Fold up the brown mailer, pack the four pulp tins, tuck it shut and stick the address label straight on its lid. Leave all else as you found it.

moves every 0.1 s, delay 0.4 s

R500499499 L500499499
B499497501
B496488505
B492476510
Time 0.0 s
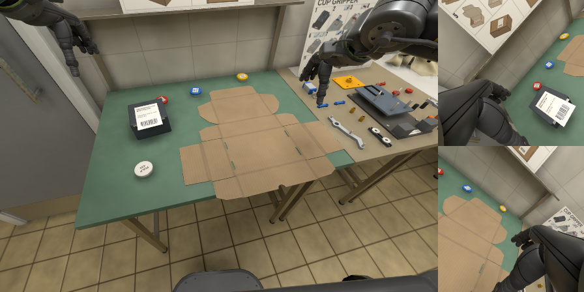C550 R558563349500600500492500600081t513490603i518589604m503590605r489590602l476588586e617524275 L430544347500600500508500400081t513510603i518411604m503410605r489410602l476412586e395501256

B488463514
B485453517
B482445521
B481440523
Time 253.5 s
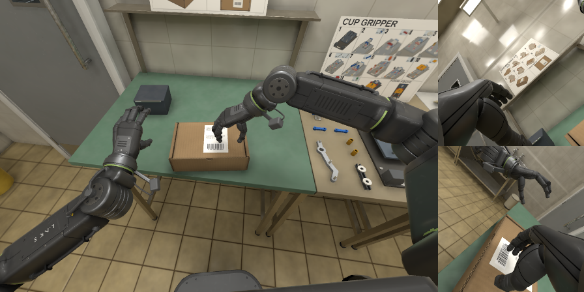C550 R507597337497600500400497505043t513511605i517566605m503566605r490567602l477568592e597560303 L454583336507547588496588453071t512503605i518419606m503419605r490418602l477418589e392601241

R500509499
R501505501
R501505508
R501504517t500498500
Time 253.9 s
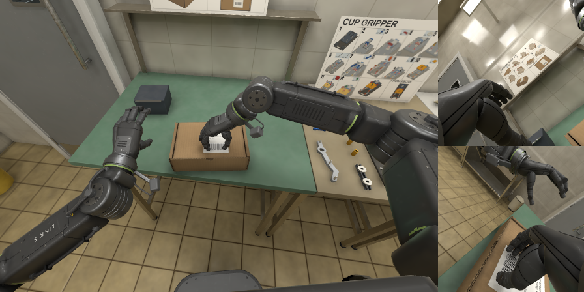C550 R499604336499600500400499501036t513516604i518563605m503565605r490567602l477568592e590563306 L454583336507547588496588453071t512503605i518419606m503419605r490418602l477418589e392601241

R501504525
R501504530
R500503531t494498501
R501503531m500501501e485500507
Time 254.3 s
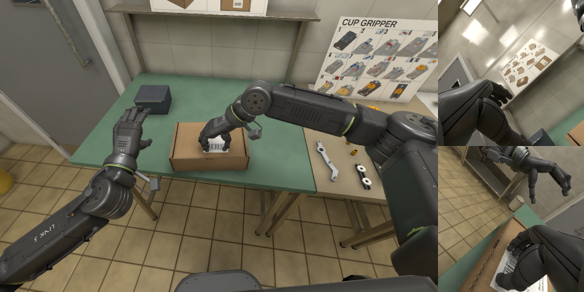C550 R499606337499600500400499501039t515514604i518565605m503565605r490567602l477568592e589564307 L454583336507547588496588453071t512503605i518419606m503419605r490418602l477418589e392601242

R500503530t493499501e486499506
R501503530t493500500
R501504530t492500500
R501504530
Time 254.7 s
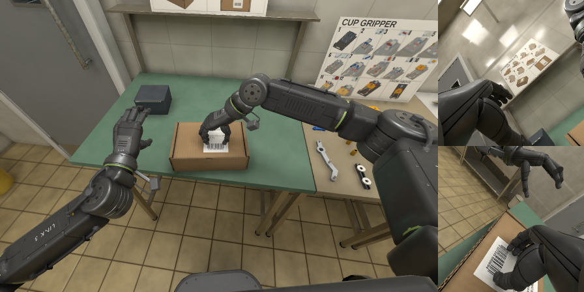C550 R499605345499600500400499501040t516513604i518566605m504565605r490567602l477568592e586565309 L454583337507547588496588453071t512503605i518419606m503419605r490418602l477418589e392601242

R501504522t492501500
R501502513t493502499
R502492506
R504480502t493499499i500503500m499504500r500503500l500503500
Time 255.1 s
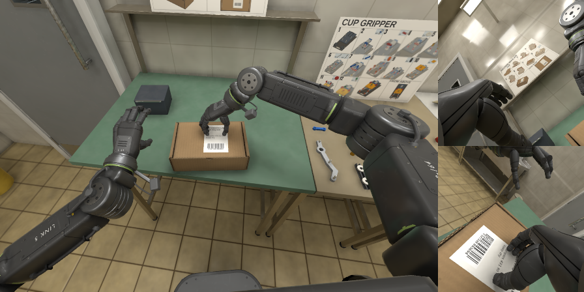C550 R498605354499600500400499501042t515511605i518566605m504566606r490567602l477568592e581564311 L454583337507547588496588453071t512503605i518419606m503419605r490418602l477418589e392601242

R518472496501503501500t498491500i500509500m499511500r500508500l500508500
R535470489501506501500t503486500i500514500m500514499r500513500l500512498e537486487
R549473484501509502500t505487500i500512500m500511500r500512500l500510497e550489479
R556476482500510503500t505492500r500507500e553490474
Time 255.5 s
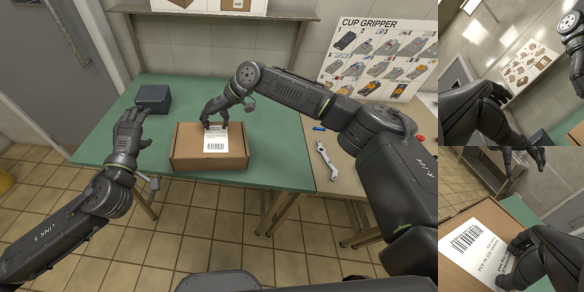C550 R498605359499600500400499501041t510513605i518566605m504566605r490567602l477568592e577564312 L454583336507547588496588453071t512503605i518419606m503419605r490418602l477418589e392601242

R557477481500510503500m500502500e553492469
R557478480500511503500e552491465
R557479478500512503500
R557480477500512504500
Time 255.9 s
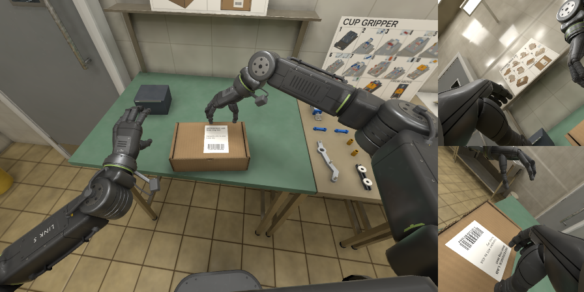C550 R506596357498600501400498506065t510501604i518578606m503579605r490579602l477579590e586560309 L454583336507547588496588453071t512503605i518419606m503419605r490418602l477418589e392601241

R557480476500512504500
R554481477500511504500
R540486483500509503500
hold
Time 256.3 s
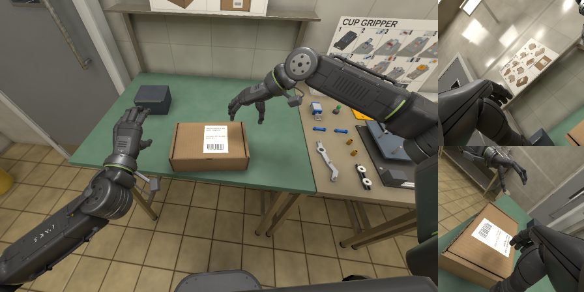C550 R524590351494600502402494518071t513498604i518580606m503581605r490581602l477579590e603557298 L454583336507547588496588453071t512503605i518419606m503419605r490418602l477418589e392601241

R509496495499502500500
R502499498
hold
hold
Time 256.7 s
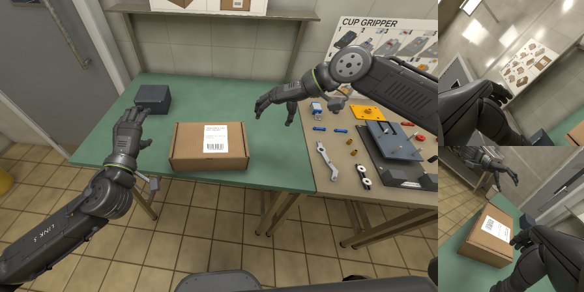C550 R540584344490599504405489530071t513498605i518580606m503581605r490581602l477579590e616555284 L454583336507547588496588453071t512503605i518419606m503419605r490418602l477418589e391601241

hold
hold
hold
hold
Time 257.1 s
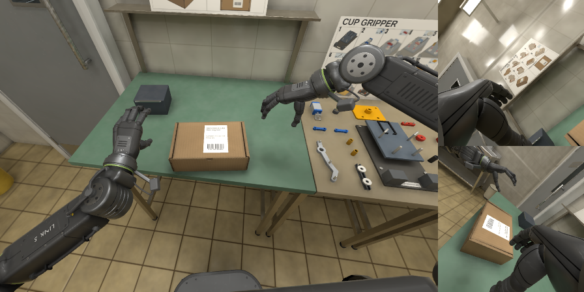C550 R542583343490599503406490531071t513498605i518580606m503581605r490581602l477579590e618555282 L454583336507547588496588453071t512503605i518419606m503419605r490418602l477418589e392601241

hold
hold
hold
hold
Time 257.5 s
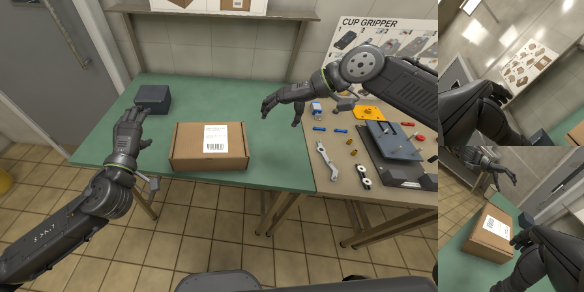C550 R542583343490599503406490531071t513498605i518580606m503581605r490581602l477579590e618555282 L454583336507547588496588453071t512503605i518419606m503419605r490418602l477418589e392601241

hold
hold
hold
hold
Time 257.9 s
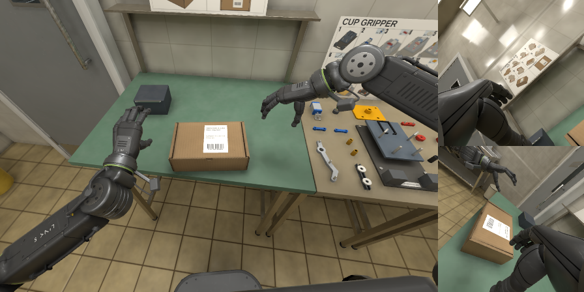C550 R542583343490599503406490531071t513498605i518580606m503581605r490581602l477579590e618555282 L454583336507547588496588453071t512503605i518419606m503419605r490418602l477418589e392601241

done
